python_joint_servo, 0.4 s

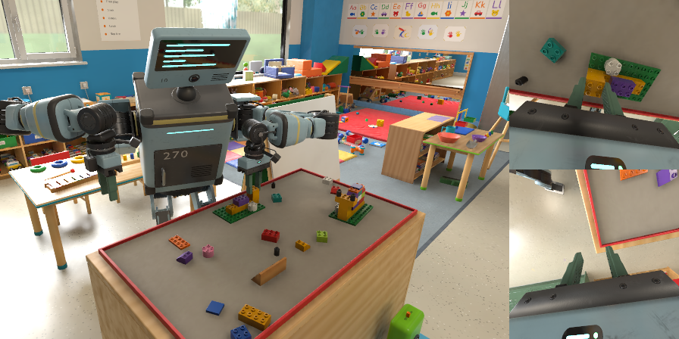R joints 150 58 -105 114 -71 94 -58, 448 -289 168, 1 0 -100, 92 39 1, 42. L joints 122 47 -86 133 94 -93 -71, 369 169 72, 1 0 -100, 38 -93 1, 30. Torso joints 369. Base. Camera 1383 -243 598, -85 35 -38, 37 93 2
right.servo_j([2.624, 1.019, -1.833, 1.992, -1.246, 1.638, -1.020])
right.gripper.move(0.042)
left.servo_j([2.125, 0.820, -1.500, 2.326, 1.644, -1.619, -1.246])
left.gripper.move(0.030)
torso.move(0.369)
base.move(0.000, 0.000, 0.000)

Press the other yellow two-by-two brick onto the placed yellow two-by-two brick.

right.servo_j([2.627, 1.019, -1.832, 1.992, -1.245, 1.640, -1.020])
left.servo_j([2.126, 0.821, -1.497, 2.330, 1.645, -1.622, -1.243])
left.gripper.move(0.042)
